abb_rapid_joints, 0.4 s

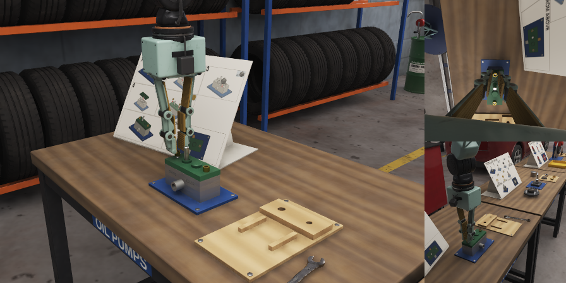R joints -25 42 110 0 28 -104, 687 310 111, 0 0 -100, 77 63 0, 18. Torso joints 163. Base. Camera 873 -644 467, -10 93 -34, 99 11 -1
MoveAbsJ [-25.3,41.9,110.4,-0.1,27.7,-103.9], vmax, fine, tool0;
g_MoveTo 18.1;
Set_torso [163.0];
Set_base [0.0,0.0,0.0];

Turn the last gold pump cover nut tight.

MoveAbsJ [-25.3,42.3,110.5,-0.1,27.1,-130.1], vmax, fine, tool0;
